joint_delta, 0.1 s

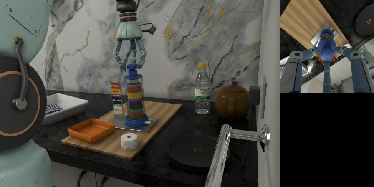R joints 11 24 81 1 69 170, 524 -100 250, -1 0 -100, -100 2 1, 47, tips 0 -31 147, 27 16 147, -28 15 147. Torso joints 286. Base. Camera -265 -252 369, 95 16 -28, 14 -99 -7

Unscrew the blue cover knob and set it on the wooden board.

R500500500500500500498t500503500i497498500m503499500
